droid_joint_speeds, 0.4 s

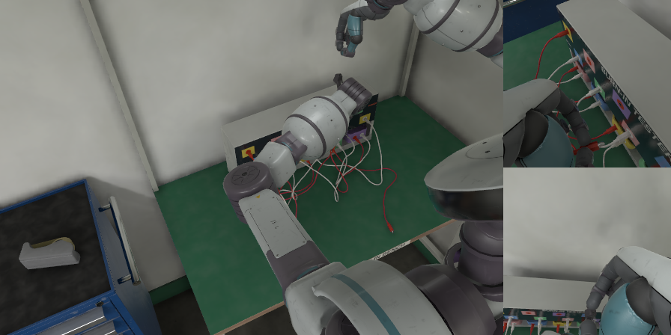R joints 94 50 -56 104 71 -96 74, 705 -215 542, -6 33 -94, 93 -33 -17, 6, tips 24 39 133, 26 78 135, 9 54 93. L joints 83 0 -82 72 51 -99 158, 744 -210 193, 23 -40 -89, -15 -92 37, 0, tips 24 -46 133, 29 -69 135, 9 -56 79. Torso joints 553. Base. Camera -124 405 1190, 64 -25 -73, -43 -90 -8

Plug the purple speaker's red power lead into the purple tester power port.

[0.00, 0.00, 0.00, 0.00, 0.00, 0.00, 0.00, 0.94, 0.000, 0.000, 0.000, 0.000, 0.000, 0.000, 0.000, 0.000, 0.000, -0.05, 0.09, 0.07, -0.01, 0.00, 0.01, 0.18, 1.00, 0.002, 0.014, 0.008, -0.001, -0.009, 0.006, 0.000, -0.001, -0.002, 0.000, 0.000, 0.000, 0.000]
